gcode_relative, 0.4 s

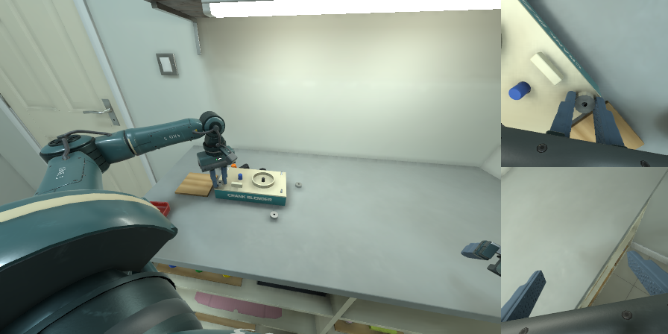R 451 -203 153, 69 -18 -70, -26 -96 -1, 110. L 394 429 69, 0 -1 -100, -92 39 0, 25. Base. Head 39 34. Camera 99 55 441, 65 52 -56, 62 -78 0

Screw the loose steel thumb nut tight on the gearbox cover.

T2 G91 G1 X0.4 Y0.2 Z-1.3 A-0.1 B-0.2 C-51.5 S0.2
